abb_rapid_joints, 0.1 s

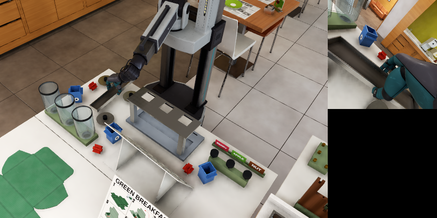R joints -16 78 84 -41 -89 104, 604 24 849, -2 -8 -100, 10 -99 8, 52, tips 16 12 122, 24 80 123, 6 80 123, -8 29 66, -17 31 58. Torso joints 654. Base. Camera 1446 1004 2067, -55 -40 -73, -63 77 6
MoveAbsJ [-15.6,78.3,84.0,-40.5,-88.9,103.9], vmax, fine, tool0;
g_MoveTo 52.4;
Set_thumb [16.0,12.4,122.4];
Set_index [23.7,79.9,123.1];
Set_middle [5.8,79.7,123.3];
Set_ring [-7.9,28.7,66.4];
Set_little [-16.6,30.6,57.7];
Set_torso [654.4];
Set_base [0.0,0.0,0.0];

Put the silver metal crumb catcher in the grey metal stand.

MoveAbsJ [-19.3,80.3,54.6,-40.9,-94.1,99.0], vmax, fine, tool0;
g_MoveTo 38.0;
Set_thumb [16.5,37.3,117.0];
Set_index [22.7,66.4,122.1];
Set_middle [5.4,65.3,120.0];
Set_ring [-7.9,28.6,63.6];
Set_little [-16.5,31.5,56.8];
Set_base [0.0,-0.1,0.0];
